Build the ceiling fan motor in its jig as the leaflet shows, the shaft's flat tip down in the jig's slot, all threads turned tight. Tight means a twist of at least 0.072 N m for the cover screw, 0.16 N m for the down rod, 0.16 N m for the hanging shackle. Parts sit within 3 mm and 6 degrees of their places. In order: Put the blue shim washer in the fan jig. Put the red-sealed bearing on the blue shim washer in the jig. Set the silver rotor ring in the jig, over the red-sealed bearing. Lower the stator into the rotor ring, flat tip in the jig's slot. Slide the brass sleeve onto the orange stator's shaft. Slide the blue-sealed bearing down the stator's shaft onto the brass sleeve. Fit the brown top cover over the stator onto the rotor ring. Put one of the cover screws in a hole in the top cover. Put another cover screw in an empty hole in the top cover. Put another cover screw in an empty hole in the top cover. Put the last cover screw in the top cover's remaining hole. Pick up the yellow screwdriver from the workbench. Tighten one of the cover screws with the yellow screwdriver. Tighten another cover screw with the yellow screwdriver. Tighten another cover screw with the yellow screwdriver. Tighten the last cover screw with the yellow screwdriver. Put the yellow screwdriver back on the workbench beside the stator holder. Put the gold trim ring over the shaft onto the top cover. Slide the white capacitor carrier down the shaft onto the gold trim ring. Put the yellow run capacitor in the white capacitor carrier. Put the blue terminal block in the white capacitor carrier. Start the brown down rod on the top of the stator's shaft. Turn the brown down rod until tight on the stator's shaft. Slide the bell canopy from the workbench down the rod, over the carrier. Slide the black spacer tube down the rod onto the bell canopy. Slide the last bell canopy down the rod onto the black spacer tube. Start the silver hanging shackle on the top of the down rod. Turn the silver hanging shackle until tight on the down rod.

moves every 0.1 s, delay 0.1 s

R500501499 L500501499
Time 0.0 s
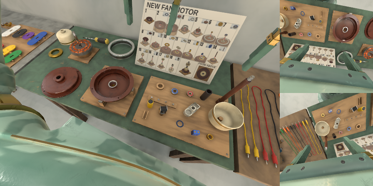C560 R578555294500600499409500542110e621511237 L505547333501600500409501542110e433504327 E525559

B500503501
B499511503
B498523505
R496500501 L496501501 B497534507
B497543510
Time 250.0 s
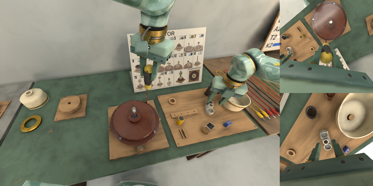C551 R586612328500600500592500462039e624545267 L506567325498600498411499545031e441497300 E506550

L501501499501445500500e498501501
L501501499501446500500e498500500
L501500499500446500500e500495497
L500500500500445500500
L500500500501449500500
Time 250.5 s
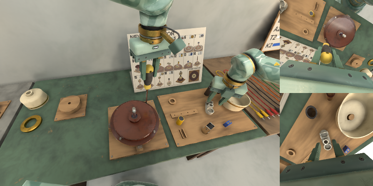C551 R586612328500600500592500462039e624545267 L506567325501600497413499451031e440498300 E506550

L500500499501467500500
hold
L499501500500498500500
hold
hold
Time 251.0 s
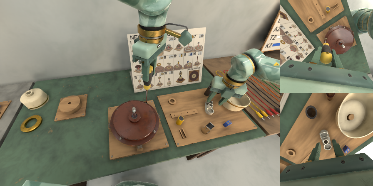C551 R586612328500600500592500462039e624545268 L506567325502600498446500416031e442493297 E506550

L500502499
L500505499
L499506499
L499505499500503500500
L499503500500521501500
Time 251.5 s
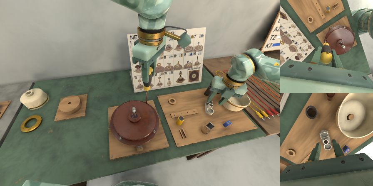C551 R586612328500600500592500462039e623545268 L506569325502600498446500416031e442493298 E506550

L500503499500542501500
L499503500499553501500
L499503500499555500500
L498503500499556500500
L498503499500556500500
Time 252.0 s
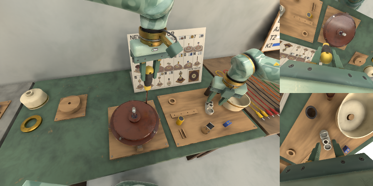C551 R586612328500600500592500462039e624545268 L506569325499600498401499488031e439503304 E506550

L499503499500556500500
L499503500499556500500
L499503500499556500500
L499503500499555500500
L499503500500555500500
